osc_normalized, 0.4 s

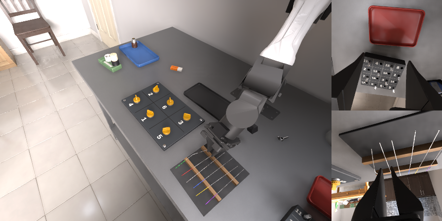R 396 -250 41, 57 -7 -82, 11 99 -1, 15. L 259 47 138, 2 -4 -100, 5 100 -3, 75. Camera 646 -159 496, -40 -52 -75, -78 62 -1

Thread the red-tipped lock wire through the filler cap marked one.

[0.082, 0.004, -0.075, 0.026, -0.048, 0.011, 0.60, 0.002, 0.000, -0.001, 0.000, 0.000, 0.000, -1.00]
